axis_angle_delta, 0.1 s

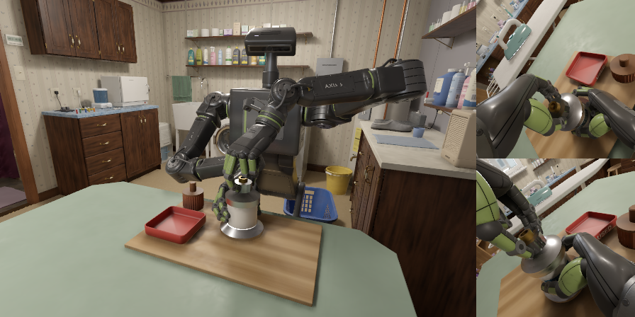R 509 75 52, 68 60 -42, 67 -75 0, 63, tips 16 9 124, 24 86 125, 7 87 125, -10 43 56, -22 41 51. L 510 76 130, 0 1 -100, -87 49 0, 34, tips 16 -22 124, 24 -70 125, 6 -70 125, -10 -42 56, -22 -42 51. Base. Camera 1017 256 355, -89 -34 -29, -36 93 2

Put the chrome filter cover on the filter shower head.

right position: 0.0 0.0 -0.1; rotation: 0.70 0.69 0.18 0.2; gripper: 4.8; thumb: 0.5 5.7 -2.2; index: -0.3 -3.3 -0.7; middle: -0.1 -3.2 -0.9; ring: 0.0 0.0 0.0; little: 0.0 0.0 0.0
left position: 0.0 0.1 -0.3; rotation: -0.02 0.04 -1.00 19.0; gripper: 1.9; thumb: 0.1 -2.8 -0.9; index: -0.1 1.5 -0.4; middle: 0.0 1.4 -0.5; ring: 0.0 0.0 0.1; little: 0.1 0.1 0.1
base: 0.0 0.0 0.0
